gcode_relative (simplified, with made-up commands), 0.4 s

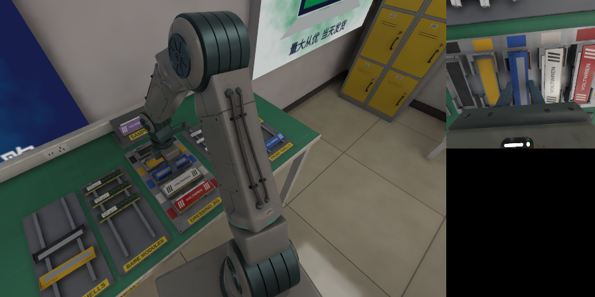R 500 75 39, 0 -1 -100, -97 -23 0, 34. Base. Camera -7 116 674, 59 -29 -76, -44 -90 0

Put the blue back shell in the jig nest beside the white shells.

G91 G1 X0.2 Y0.1 Z-13.0 A0.0 B0.0 C0.0 S24.9
